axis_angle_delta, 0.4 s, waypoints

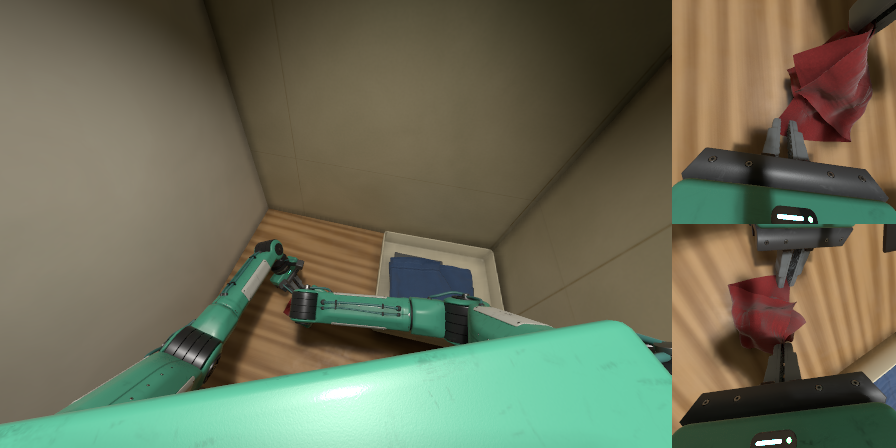R 434 8 92, 33 -11 -94, 75 -58 32, 3. L 538 63 16, -28 -36 -89, -79 61 0, 11. Base. Head -9 52. Camera 129 -11 905, 61 -9 -79, -15 -99 0

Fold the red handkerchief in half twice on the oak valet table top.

right position: -0.2 0.1 0.3; gripper: 0.6
left position: -0.1 0.0 -0.3; rotation: 0.61 -0.24 0.75 0.1
base: 0.0 0.0 0.0
head: 0.1 0.2
